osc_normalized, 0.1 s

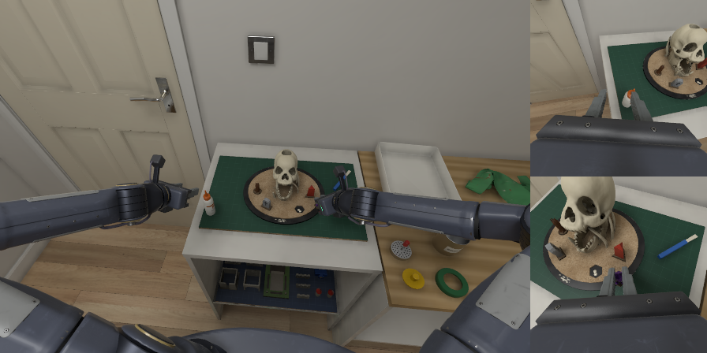R 570 -117 74, 58 34 -74, 51 -86 0, 12. L 503 286 157, 72 -18 -67, -24 -97 0, 44. Base. Head 6 48. Camera 51 9 746, 66 7 -74, 10 -99 0

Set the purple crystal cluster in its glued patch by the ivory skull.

[-0.006, 0.056, -0.005, 0.000, 0.000, 0.000, 1.00, 0.000, 0.000, 0.000, 0.000, 0.000, 0.000, 0.20, 0.000, 0.000, 0.000, 0.000, 0.000]
